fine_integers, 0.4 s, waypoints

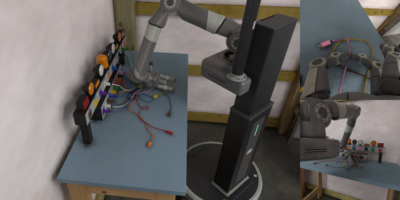R 435 207 875, 23 -74 -63, -90 -41 16, 0, tips 0 -14 158, 30 95 176, 0 7 161, -30 95 176. Base. Camera -620 1118 1778, 63 -50 -60, -62 -78 0
43543,20734,87489,20713,-12271,8520,0,0,-1395,15798,3034,9455,17613,0,693,16075,-3034,9486,17589,0,0,0

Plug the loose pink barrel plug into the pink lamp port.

43042,21389,86689,20509,-12684,8287,0,0,-749,15447,3034,9449,17618,0,-390,15442,-3034,9558,17581,-30,1,-5
